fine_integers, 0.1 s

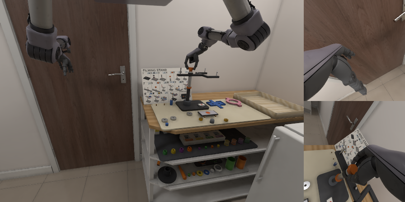R 451 -418 308, -2 0 -100, 76 65 -2, 31, tips 15 23 124, 22 69 125, 5 69 125, -11 40 59, -27 38 54. L 592 424 272, 0 0 -100, -100 0 0, 96, tips 15 12 123, 26 -105 124, 5 -106 125, -16 -106 122, -40 -102 103. Base. Camera -480 37 471, 91 -17 -38, -19 -98 1
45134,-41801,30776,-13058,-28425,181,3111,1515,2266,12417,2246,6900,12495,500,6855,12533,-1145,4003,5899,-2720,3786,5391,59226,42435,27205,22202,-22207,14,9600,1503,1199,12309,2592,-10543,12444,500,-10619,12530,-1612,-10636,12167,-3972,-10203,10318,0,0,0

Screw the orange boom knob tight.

45255,-41703,30783,-19626,-24493,66,1636,1592,3263,12221,2246,6308,12397,500,6267,12351,-1145,4109,5694,-2719,3884,5248,59238,42451,27215,22214,-22215,7,9600,1500,1196,12309,2592,-10541,12444,500,-10617,12531,-1612,-10635,12167,-3972,-10202,10319,-7,-7,2
